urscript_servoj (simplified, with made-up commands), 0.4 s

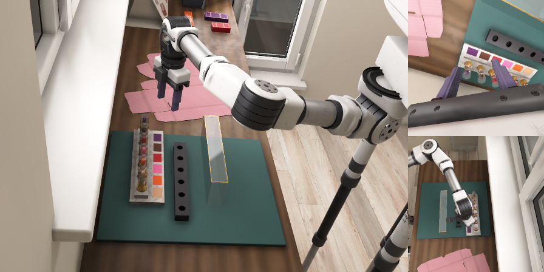R joints -24 105 92 94 77 87 76, 737 -213 973, 2 1 -100, -56 83 0, 60. Torso joints 636. Base. Camera 803 848 1723, -14 -76 -63, -99 7 13
servoj([-0.4176, 1.8252, 1.6059, 1.6369, 1.3406, 1.5243, 1.3328])
rq_move(116)
set_torso([0.636])
set_base([0.000, 0.000, 0.0000])

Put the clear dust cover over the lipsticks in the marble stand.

servoj([-0.4691, 1.8609, 1.6012, 1.7917, 1.3111, 1.4848, 0.9415])
set_base([0.000, 0.000, 0.0001])
